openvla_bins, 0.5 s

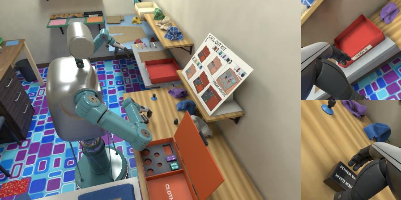R -50 126 1328, 0 75 66, 87 -33 37, 63, tips 15 8 125, 21 86 125, 4 86 125. L -237 -351 1532, 0 75 66, -94 23 -25, 96, tips 15 12 123, 21 -106 124, 4 -106 125. Base. Camera 1012, 0 -75 -66

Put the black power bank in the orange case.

128 130 130 128 128 128 145 128 131 128 128 124 128 128 124 128 128 128 128 128 128 128 255 128 128 128 128 128 128 128 128 128 128 128 128
